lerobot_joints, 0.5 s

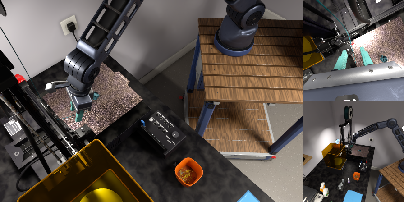R joints -25 38 24 85 -27 42 -152, 815 479 276, 29 17 -94, 51 -86 0, 40. Camera 538 904 1035, 2 -54 -84, -100 -4 0
{"j1.pos": -24.8, "j2.pos": 38.2, "j3.pos": 23.8, "j4.pos": 85.4, "j5.pos": -27.3, "j6.pos": 42.3, "j7.pos": -151.7, "grip.pos": 37}

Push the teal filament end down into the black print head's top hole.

{"j1.pos": -25.0, "j2.pos": 39.0, "j3.pos": 23.6, "j4.pos": 84.8, "j5.pos": -27.6, "j6.pos": 42.1, "j7.pos": -151.5, "grip.pos": 0}
